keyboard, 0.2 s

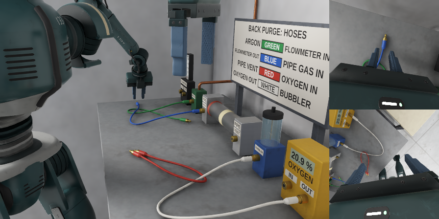R 50 87 528, 0 100 0, -46 0 -89, 110. L -121 383 1390, -9 91 41, 97 -1 23, 28. Base. Camera 1288, 0 31 95, 100 0 0

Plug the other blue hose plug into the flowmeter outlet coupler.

L> a4 f14 w12 i1 q1
